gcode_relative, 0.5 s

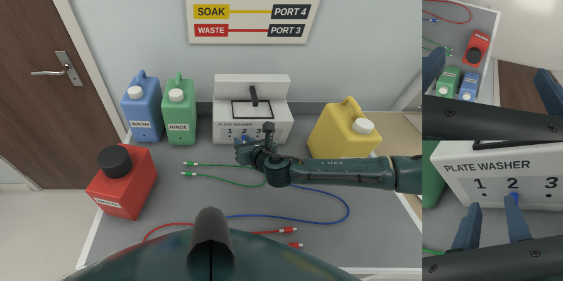R 555 -101 85, 86 27 -43, 29 -96 -2, 29. L 206 286 616, 0 0 -100, 0 100 0, 110. Base. Head 0 48. Camera 108 0 580, 67 0 -74, 0 -100 0

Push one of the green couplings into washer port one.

T1 G91 G1 X-15.9 Y22.0 Z-3.6 A0.2 B-1.8 C20.7 S28.5
